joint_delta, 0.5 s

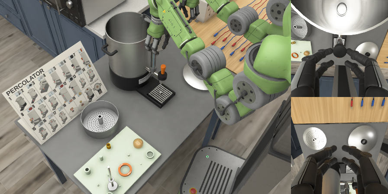R joints 23 -8 88 32 122 146 -66, 494 -370 270, 0 0 -100, -97 26 0, 12, tips 19 -14 146, 18 14 147, -18 14 147, -18 -14 146. L joints -31 16 83 12 57 -144 166, 515 -63 324, 0 0 -100, -21 -98 0, 32, tips 19 24 147, 18 -24 146, -18 -23 146, -18 23 146. Torso joints 816. Base. Camera 137 813 1256, 26 -53 -81, -89 -45 1

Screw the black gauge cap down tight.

Rt500500500i500500500m500500500 L500502499499500500500501t500501500i500499500m500508500r500492500 B500500500
